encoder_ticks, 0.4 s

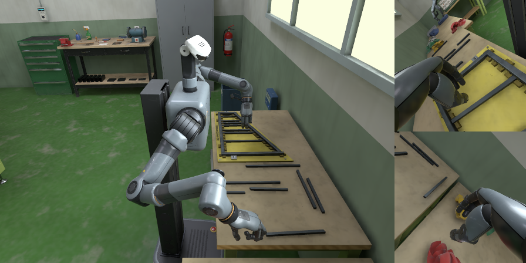R joints -37 35 54 133 78 -83 -21, 299 -518 177, 5 1 -100, 98 18 5, 41, tips 17 18 124, 26 76 125, 6 76 125, -13 41 66. L joints -50 85 37 133 123 -63 -74, 321 311 132, 3 -6 -100, -4 100 -6, 19, tips 17 -29 124, 25 -64 124, 6 -64 125, -13 -41 65. Torso joints 707. Base. Camera 231 -1091 909, -12 85 -51, 99 12 -4
1625,2450,2667,3561,2940,1109,1804,41,17,18,124,26,76,125,6,76,125,-13,41,66,1482,3013,2466,3564,3450,1326,1206,19,17,-29,124,25,-64,124,6,-64,125,-13,-41,65,707,0,0,2048

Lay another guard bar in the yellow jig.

1624,2448,2667,3562,2940,1110,1802,42,16,17,123,26,76,125,6,76,125,-13,41,66,1484,3005,2478,3572,3444,1313,1221,19,17,-29,124,25,-64,124,6,-64,125,-13,-41,66,708,0,0,2048
